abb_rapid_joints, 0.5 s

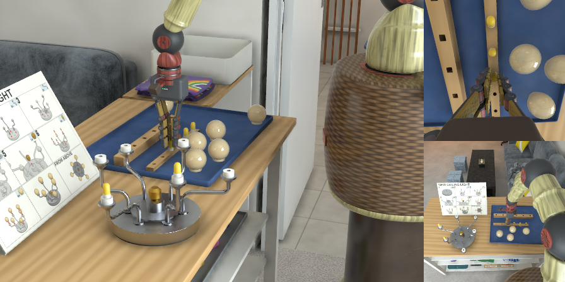R joints 11 36 39 78 0 27 98, 603 -113 910, -1 0 -100, -94 34 1, 12. Torso joints 411. Base. Camera 436 1673 1602, 3 -93 -36, -100 -3 0
MoveAbsJ [11.3,35.8,39.2,78.4,0.4,26.7,98.3], vmax, fine, tool0;
g_MoveTo 11.8;
Set_torso [411.1];
Set_base [0.0,0.0,0.0];

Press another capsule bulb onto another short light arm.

MoveAbsJ [10.3,30.4,38.0,81.4,0.4,30.2,97.8], vmax, fine, tool0;
g_MoveTo 0.2;
Set_base [0.1,0.0,0.0];
